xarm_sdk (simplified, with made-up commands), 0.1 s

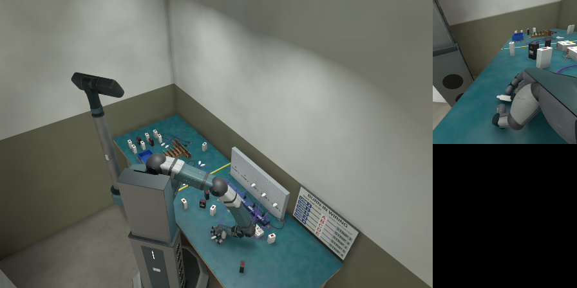R 6 -319 7, -51 57 -64, 75 66 0, 16, tips 17 25 106, 17 69 107, 6 43 74. Base. Camera -991 -551 1617, 74 17 -65, 23 -97 1
arm.set_servo_cartesian([5.9, -318.9, 6.9, 179.8, -50.0, 131.6])
arm.set_gripper_position(141)
arm.move_thumb(16.6, 25.2, 106.2)
arm.move_index(17.2, 68.8, 107.4)
arm.move_middle(6.0, 43.3, 74.2)
base.move(0.0, 0.0, 0.0)

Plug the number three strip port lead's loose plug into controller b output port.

arm.set_servo_cartesian([-0.2, -324.7, 5.8, 179.8, -50.0, 130.6])
arm.set_gripper_position(144)
arm.move_thumb(16.5, 25.1, 106.1)
arm.move_index(17.1, 68.7, 107.4)
arm.move_middle(5.9, 43.3, 74.5)
base.move(-0.1, 0.0, 0.0)
